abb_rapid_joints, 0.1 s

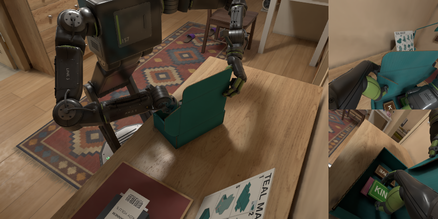R joints 52 32 -74 106 68 -56 -20, 394 7 35, 1 1 -100, 8 100 1, 47, tips 15 14 124, 24 76 125, 6 75 125, -10 43 56, -22 42 51. L joints 78 67 -92 118 69 -25 71, 481 131 188, -6 -71 -70, -100 8 0, 15, tips 14 -33 122, 23 -62 124, 6 -62 123, -9 -41 60, -21 -40 54. Torso joints 401. Base. Camera 919 -485 752, -59 46 -67, 63 78 -3
T_ROB_R: MoveAbsJ [51.5,31.6,-74.3,106.3,67.9,-56.4,-19.7], vmax, fine, tool0;
T_ROB_R: g_MoveTo 47.0;
T_ROB_R: Set_thumb [15.1,13.6,124.3];
T_ROB_R: Set_index [23.9,75.6,125.3];
T_ROB_R: Set_middle [5.9,75.5,125.3];
T_ROB_R: Set_ring [-10.0,43.0,55.5];
T_ROB_R: Set_little [-21.7,41.6,50.5];
T_ROB_L: MoveAbsJ [78.1,66.9,-92.1,118.5,69.4,-24.7,70.8], vmax, fine, tool0;
T_ROB_L: g_MoveTo 14.6;
T_ROB_L: Set_thumb [14.0,-32.7,122.4];
T_ROB_L: Set_index [23.1,-62.3,123.9];
T_ROB_L: Set_middle [6.1,-62.2,123.3];
T_ROB_L: Set_ring [-9.2,-40.8,59.6];
T_ROB_L: Set_little [-21.2,-40.3,53.9];
Set_torso [401.4];
Set_base [0.0,0.0,0.0];

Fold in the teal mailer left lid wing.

T_ROB_R: MoveAbsJ [51.3,31.6,-74.5,105.8,67.9,-56.3,-20.0], vmax, fine, tool0;
T_ROB_R: g_MoveTo 32.1;
T_ROB_R: Set_thumb [14.8,25.5,123.3];
T_ROB_R: Set_index [23.4,69.9,125.1];
T_ROB_R: Set_middle [5.6,71.3,125.0];
T_ROB_R: Set_ring [-10.1,43.3,55.3];
T_ROB_R: Set_little [-21.0,40.8,51.1];
T_ROB_L: MoveAbsJ [78.2,67.6,-92.3,118.5,70.7,-24.5,69.3], vmax, fine, tool0;
T_ROB_L: g_MoveTo 41.5;
T_ROB_L: Set_thumb [15.0,-16.7,123.4];
T_ROB_L: Set_index [23.0,-74.6,125.0];
T_ROB_L: Set_middle [6.1,-74.2,124.3];
T_ROB_L: Set_ring [-9.4,-41.0,61.2];
T_ROB_L: Set_little [-21.1,-40.4,56.7];
Set_base [0.1,-0.1,0.0];
